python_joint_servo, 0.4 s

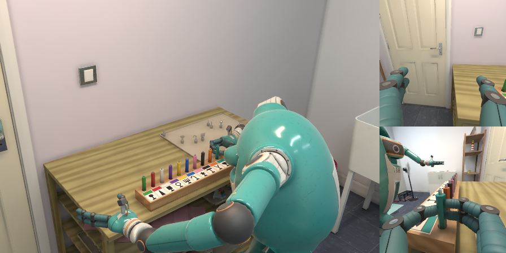R joints -20 27 31 117 127 -82 5, 247 -293 81, 42 91 -5, 91 -42 0, 9, tips 0 -15 129, 12 11 129, -12 11 130. L joints 65 103 -83 115 -99 -34 -87, 536 332 205, 83 -55 -5, -55 -83 -6, 126, tips 0 75 145, 12 -74 147, -12 -74 147. Torso joints 452. Base. Camera 102 1246 977, 16 -88 -45, -98 -19 3
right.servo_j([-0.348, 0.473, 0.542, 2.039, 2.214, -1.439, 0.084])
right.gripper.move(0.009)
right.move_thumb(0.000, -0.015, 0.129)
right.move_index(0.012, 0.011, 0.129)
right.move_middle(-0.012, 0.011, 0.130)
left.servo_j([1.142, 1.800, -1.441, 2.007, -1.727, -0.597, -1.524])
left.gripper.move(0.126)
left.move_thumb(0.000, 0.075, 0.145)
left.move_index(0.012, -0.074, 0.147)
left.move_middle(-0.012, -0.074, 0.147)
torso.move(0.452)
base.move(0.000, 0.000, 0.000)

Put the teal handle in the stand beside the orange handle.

right.servo_j([-0.348, 0.474, 0.543, 2.039, 2.214, -1.439, 0.084])
right.gripper.move(0.014)
right.move_thumb(0.000, -0.018, 0.129)
right.move_index(0.012, 0.014, 0.130)
right.move_middle(-0.012, 0.014, 0.130)
